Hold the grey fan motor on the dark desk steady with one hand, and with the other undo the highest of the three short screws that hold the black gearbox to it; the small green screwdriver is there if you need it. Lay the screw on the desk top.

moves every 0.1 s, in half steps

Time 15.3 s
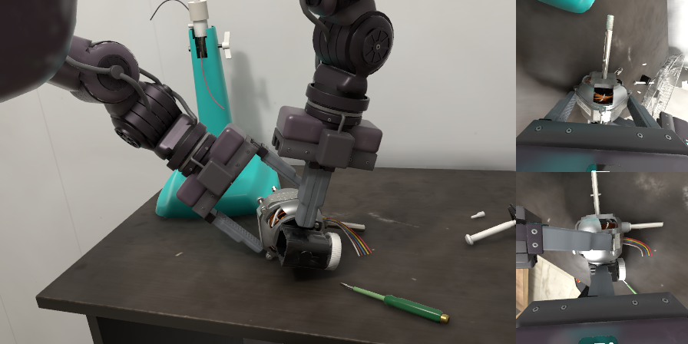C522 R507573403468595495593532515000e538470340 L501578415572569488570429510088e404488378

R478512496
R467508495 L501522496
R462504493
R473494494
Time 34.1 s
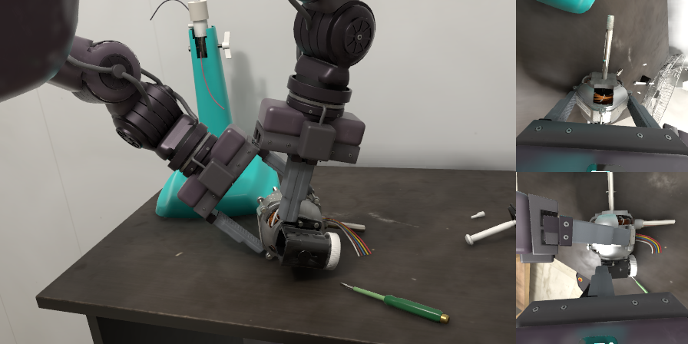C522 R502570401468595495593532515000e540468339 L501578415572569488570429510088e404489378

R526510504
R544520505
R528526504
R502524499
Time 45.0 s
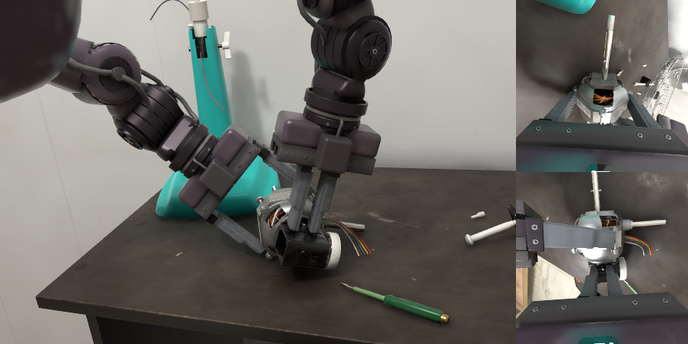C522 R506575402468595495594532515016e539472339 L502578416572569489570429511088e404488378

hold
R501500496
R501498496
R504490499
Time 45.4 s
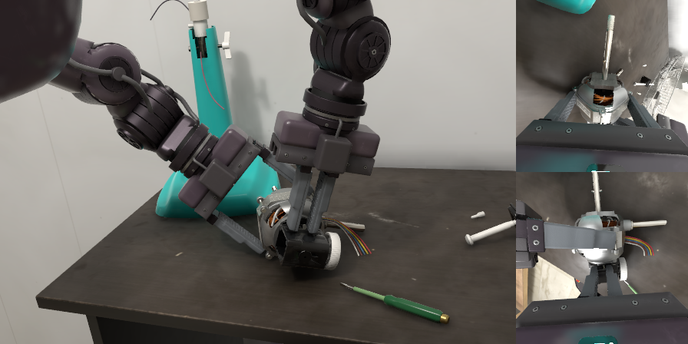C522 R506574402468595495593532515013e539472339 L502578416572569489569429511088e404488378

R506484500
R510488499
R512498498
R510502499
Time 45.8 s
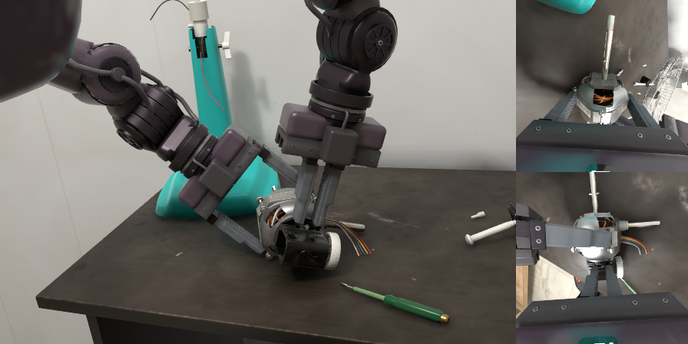C522 R508573403468595495593532515013e540470339 L502579416572569489570429511088e404488378

hold
hold
R501498497500500500487
hold
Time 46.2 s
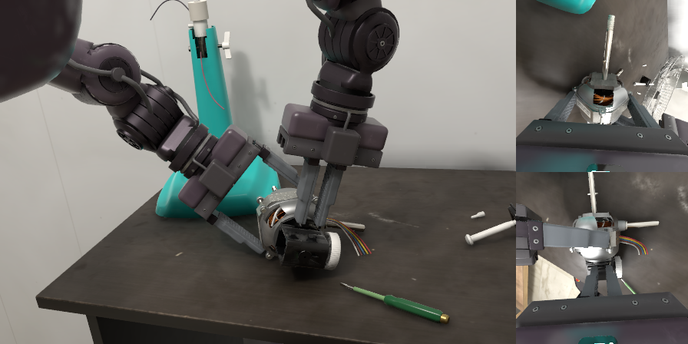C522 R508573403468595495593532515013e540471339 L502579416572569489570429511088e404488378

hold
R499500498
hold
hold
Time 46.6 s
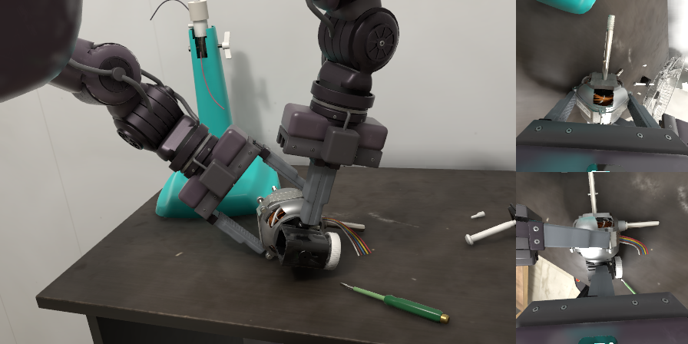C522 R508573403468595495593532515000e540471339 L502579416572569489570429511088e404488378

hold
hold
R499502496
R499508496
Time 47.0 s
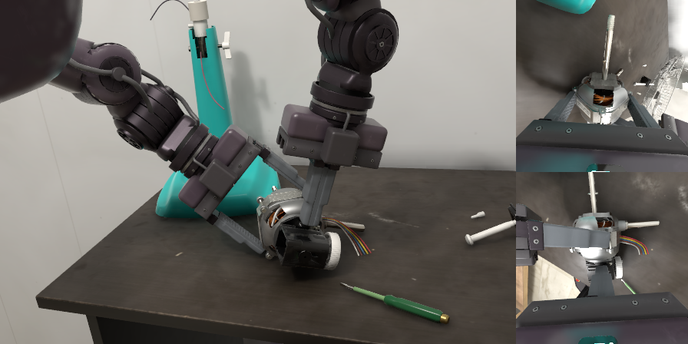C522 R508573403468595495593532515000e540471339 L502579416572569489570429511088e404488378

R498512494
R496512495
R496506495
hold
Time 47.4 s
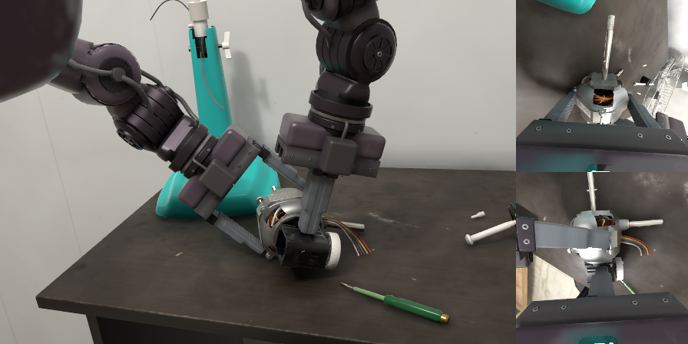C522 R507575402468595495593532515000e539472339 L502579416572569489570429511088e404488378

hold
hold
R501496497
R501490496
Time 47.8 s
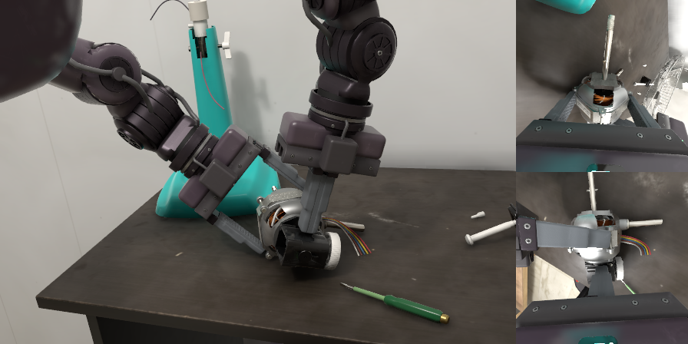C522 R507575402468595495593532515000e539472339 L502579416572569489569429511088e404488378

R499486496
R497484497
R491484497
R489484497e497486503
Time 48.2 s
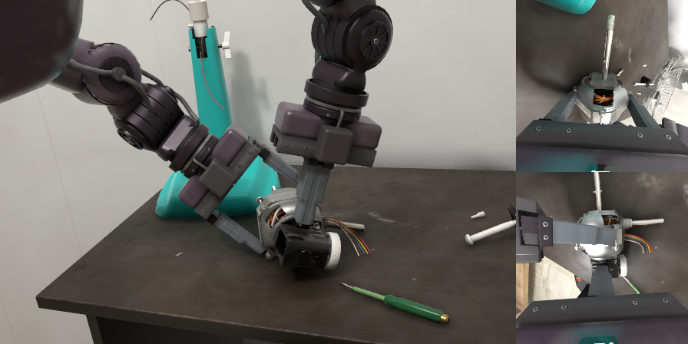C522 R506572402468595495593532515000e541470339 L502579416572569489569429511088e404488378

R491490499
hold
hold
hold
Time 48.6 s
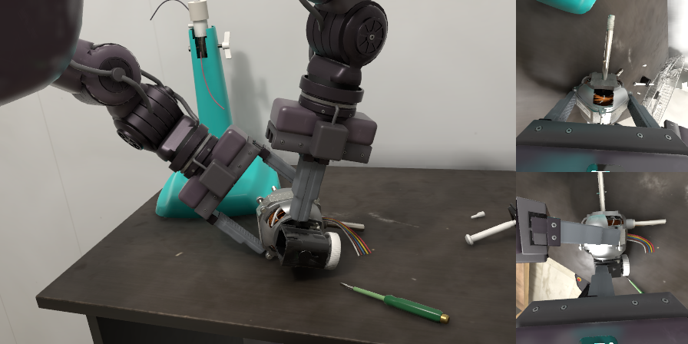C522 R505571402468595495593532515000e541468339 L502579416572569489570429511088e404488378

R506502500499504496518
R515504500496510493500
R521506502493516490500
R526510502492520488500
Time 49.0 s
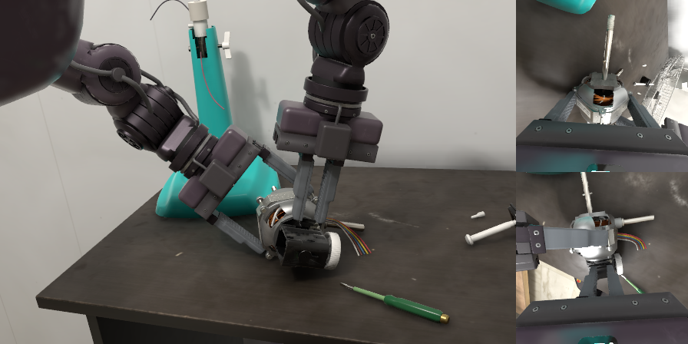C522 R508572403473596494596527505018e539469340 L502579416572569489570429511088e404488378

R517512501493516490500
R510514497496510493500
R501512497
R501510497
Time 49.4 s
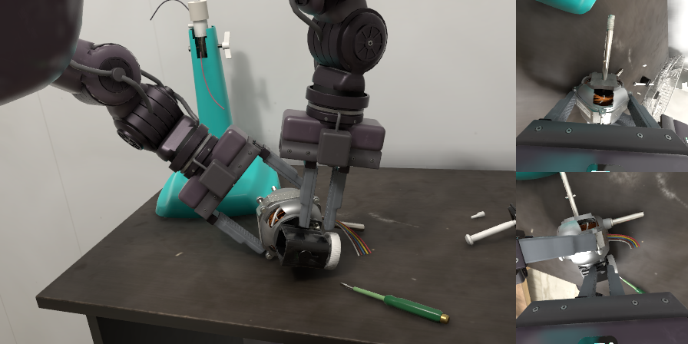C522 R510575403477597493597523498018e535471341 L502579416572569489570429511088e404488378

R499508496
hold
R499502496
hold
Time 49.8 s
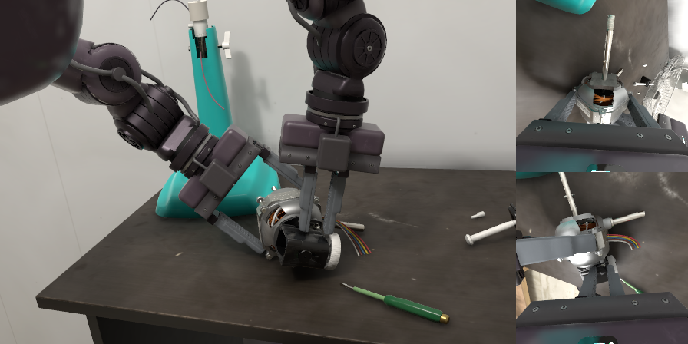C522 R510576403477597493597523498018e535472341 L502579416572569489569429511088e404488378

hold
hold
R500498500
R500498500500500500497
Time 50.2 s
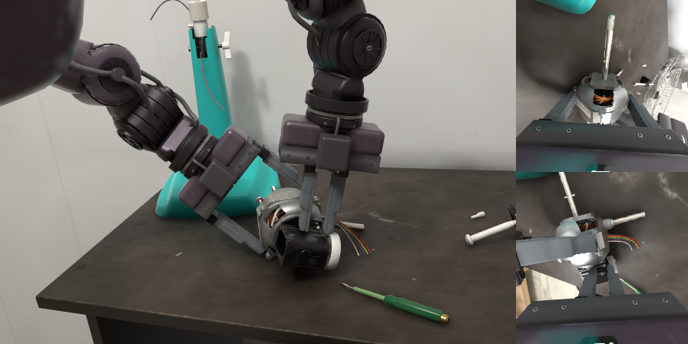C522 R510576403477597493597523498018e534472341 L502579416572569489569429511088e404488378

R500500500
hold
hold
R501498496500500500497
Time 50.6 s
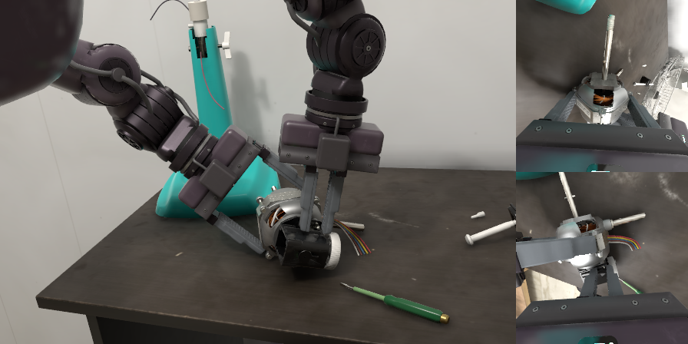C522 R510576403477597493597523498012e534472341 L502579416572569489570429511088e404488378

hold
R501500497500500500497
hold
R499500496500500500497
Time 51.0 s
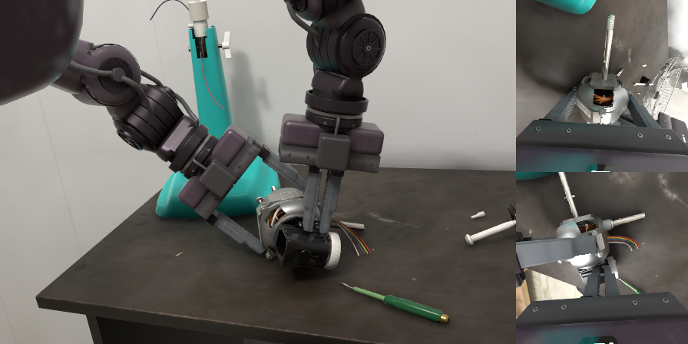C522 R510576403477597493597523498008e533472341 L502579416572568489569429511088e404488378

hold
hold
hold
R501498496500500500497
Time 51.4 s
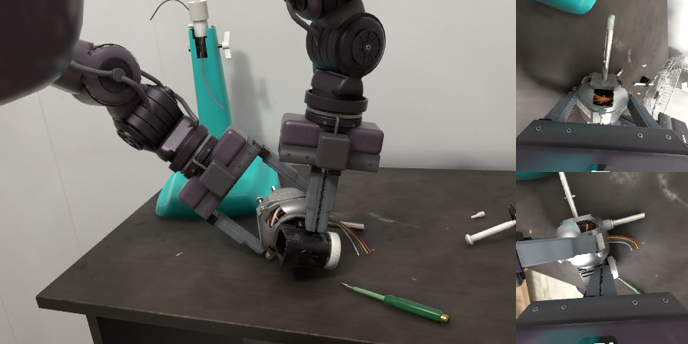C522 R510576403477597493597523498002e534472341 L502579416572569489570429511088e404488378

R502496493
R504492492
R504490492500500500507
hold
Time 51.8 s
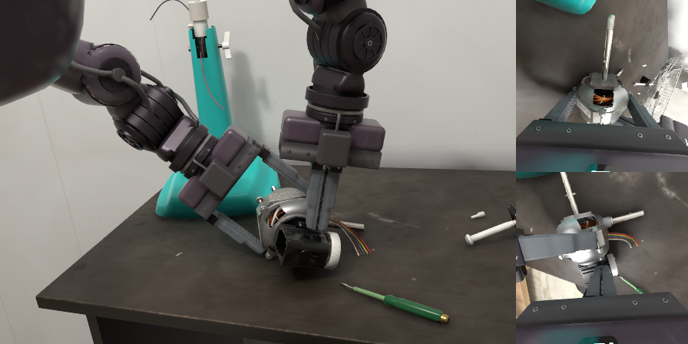C522 R510574402477597493597523498002e536471341 L502579416572569489569429511088e404488378

R503496497
hold
hold
hold
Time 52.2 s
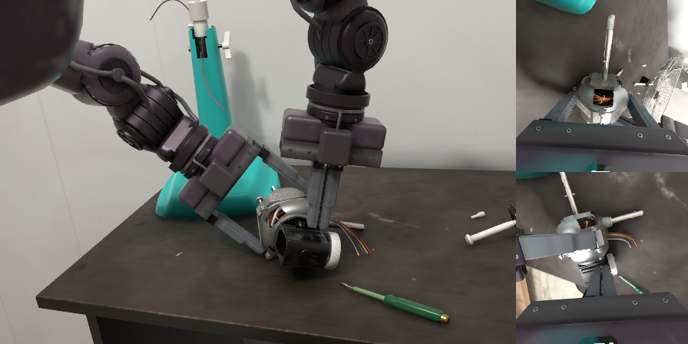C522 R510574402477597493597523498002e536471341 L502579416572569489569429511088e404488378

hold
R503494495
R508488493501498497500
R520482492502494493500
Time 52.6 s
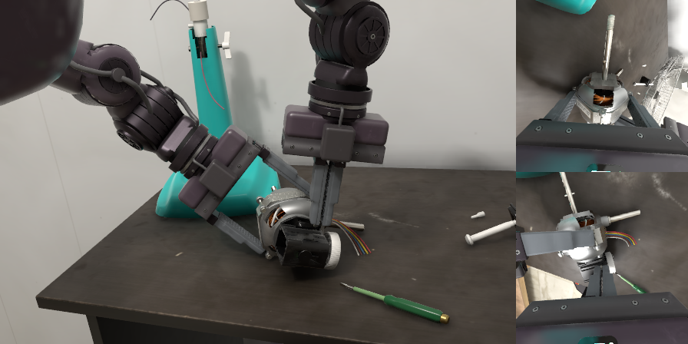C522 R512573402479597493598521500002e537470340 L502579416572569489569429511088e404488378

R529482487505490488500
R539488484509486481500
R543494483510484478500
R550506485509486481500
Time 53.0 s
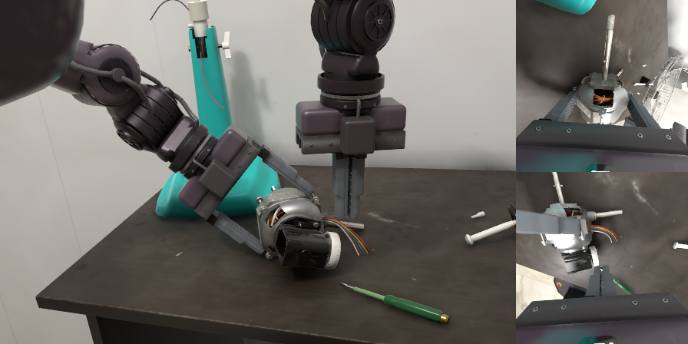C522 R520571399493600497599507511002e544464338 L502579416572569489569429511088e404488378

R553520490507488483500
R547538498505492490500e496514501
R540552502503498495500e486536502
R523558501e480554504
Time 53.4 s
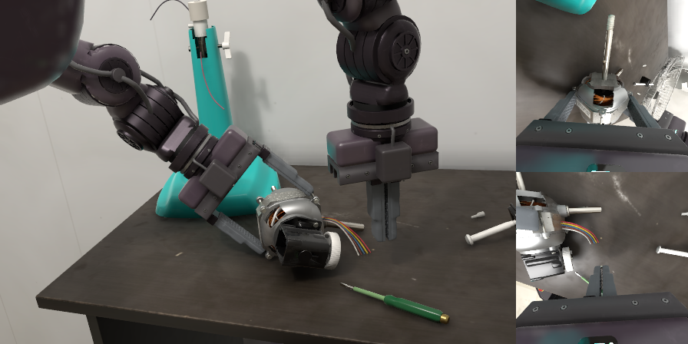C522 R530580399500600500599500515002e545467337 L502579416572569489569429511088e404488378

R510554499
R501540497
R499526498
R499516498
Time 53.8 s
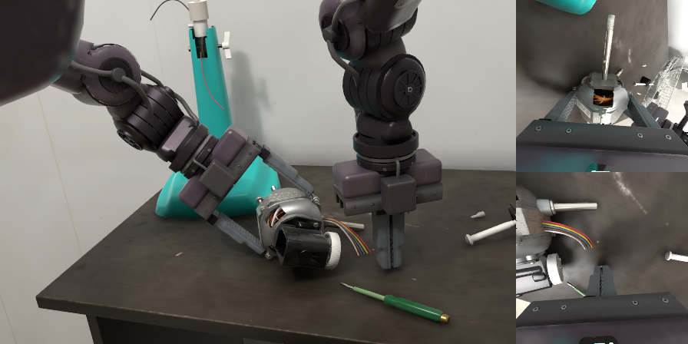C522 R531588399500600500599500515002e541475337 L502579416572568489569429511088e404488378

R499510498
hold
hold
hold
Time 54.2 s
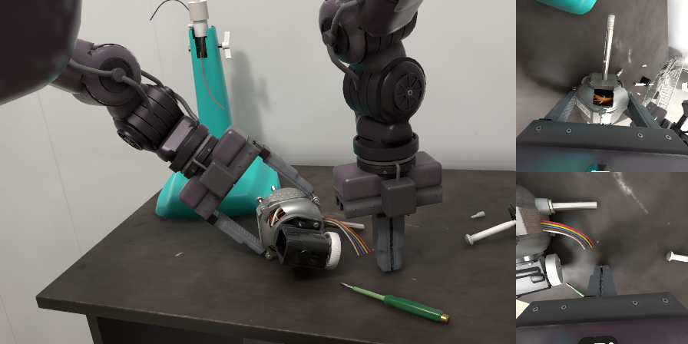C522 R531588399500600500599500515002e541476337 L502579416572569489569429511088e404488378

hold
R501502497 L496506493499500503500
R501500497500498500520 L498498494500500500510
L498496494
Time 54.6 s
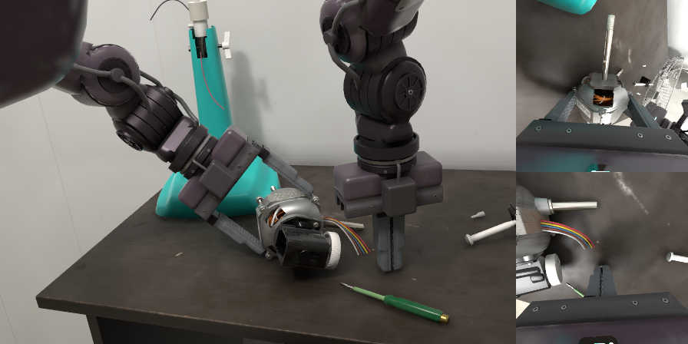C522 R531588399500600500599500516002e541475337 L502579416572568489569429511088e403489378

hold
hold
hold
hold
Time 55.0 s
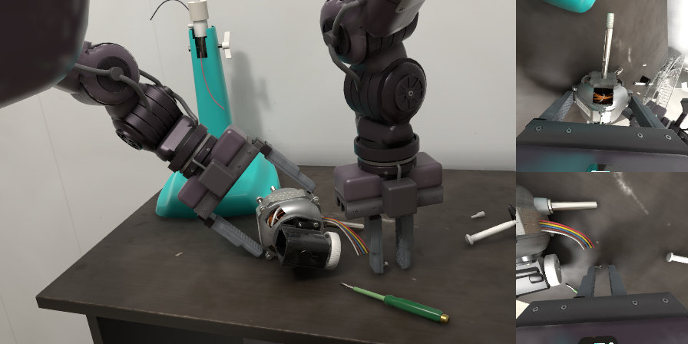C522 R531589399500600500599500516022e541475337 L501578415572568489569429511098e403488378

R499496496 L497498499
R499490498 L494494500
R501480497 L487486500
R501466496 L477474501
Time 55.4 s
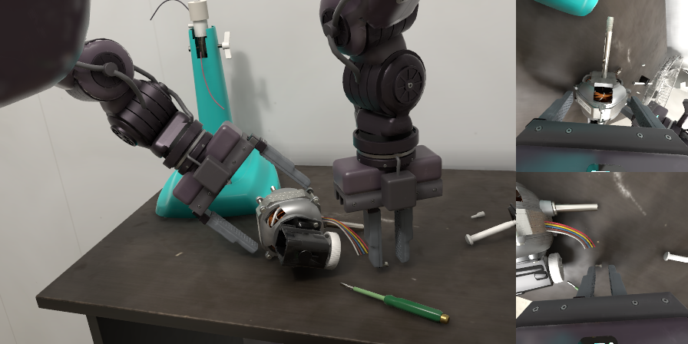C522 R531586399500600500599500516022e542474337 L500576416572568489569429511098e401487379

R503452495500500500528 L469464501500500500511
R508436498 L461452504
R510428499 L459444502
R512424498 L459440502
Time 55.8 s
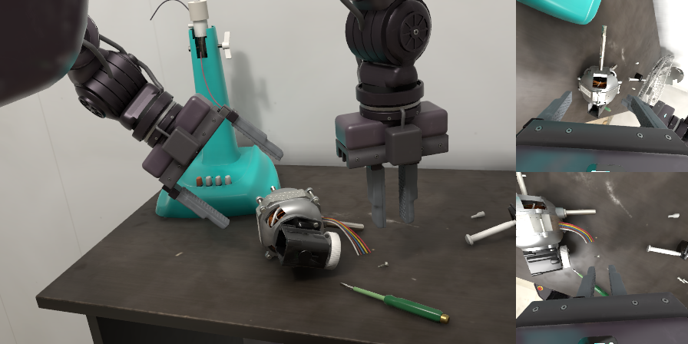C522 R532572399500600500599500516023e548466336 L491566417572568489569429511109e390482379

R512428498e511456496 L461440504e463462501
R512444498 L470452503
R508462498 L481468500
R503482497 L491486499
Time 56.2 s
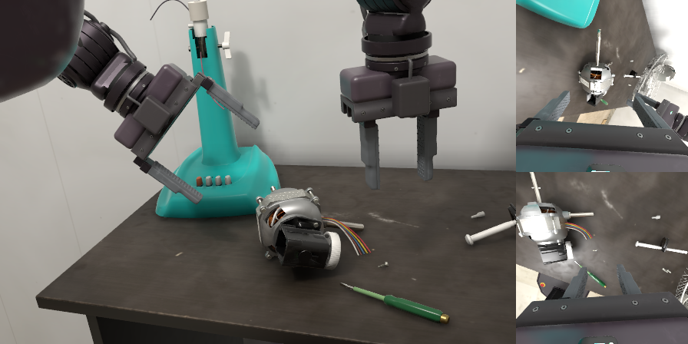C522 R534561399500600500599500516050e552458334 L485557418572568489569429511109e383476379

hold
hold
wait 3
L501498496
R499498496
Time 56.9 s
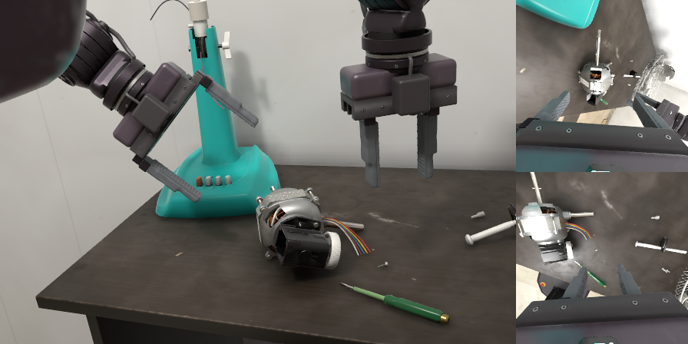C522 R534561399500600500599500516050e552457334 L485557418572568489569429511109e382475379

hold
R501498496
hold
hold
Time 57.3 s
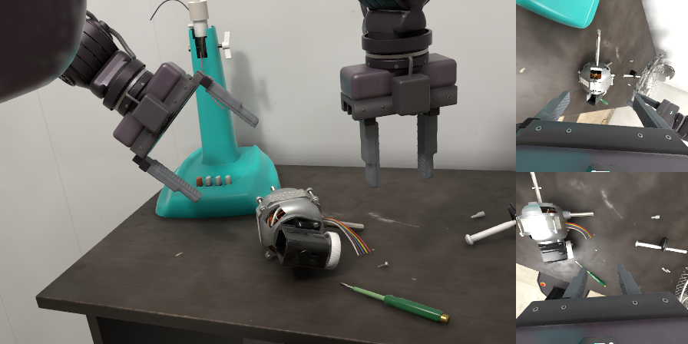C522 R534561399500600500599500516050e552457334 L485557418572568489569429511109e382475379

hold
hold
hold
hold
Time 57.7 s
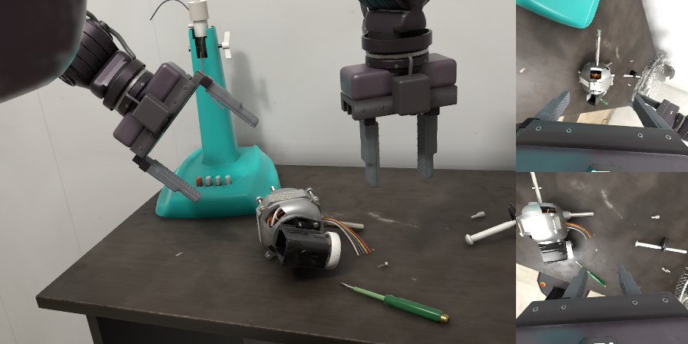C522 R534561399500600500599500516050e552457334 L485557418572568489569429511109e382475379

hold
hold
hold
hold
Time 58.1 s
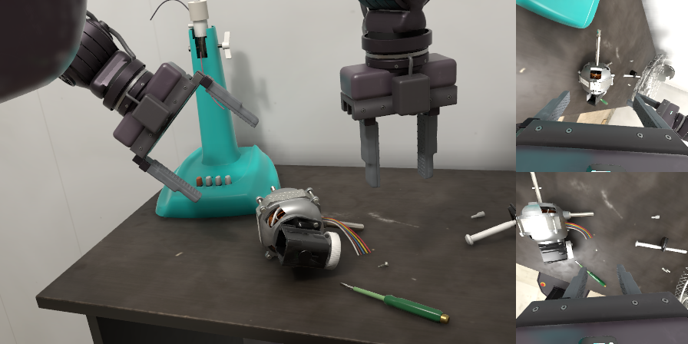C522 R534561399500600500599500516050e552457334 L485557418572568489569429511109e382475379

done
